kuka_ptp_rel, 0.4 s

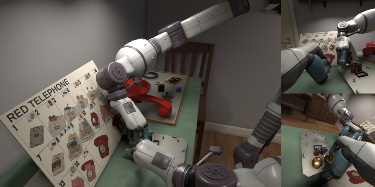R joints 76 24 -71 65 98 -70 -73, 744 -20 21, -2 0 -100, -22 97 0, 23, tips 24 28 134, 25 88 135, 9 54 92. L joints 49 37 -46 79 125 -29 -56, 773 83 56, 14 -71 -69, -70 42 -57, 0, tips 30 -53 101, 26 -59 153, 8 -54 93. Torso joints 523. Base. Camera 924 523 503, -31 -84 -44, -94 34 1

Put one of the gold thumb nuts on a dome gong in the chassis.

R: PTP_REL {A1 1.99, A2 5.24, A3 0.08, A4 8.40, A5 1.73, A6 -1.06, A7 4.87}
R: GRIP(14.1)
R: SET_thumb({thumb_x 0.0, thumb_y 3.6, thumb_z 0.4})
R: SET_index({index_x 1.4, index_y -6.0, index_z 0.0})
L: PTP_REL {A1 -0.03, A2 0.00, A3 -0.07, A4 0.05, A5 -0.05, A6 0.08, A7 0.04}
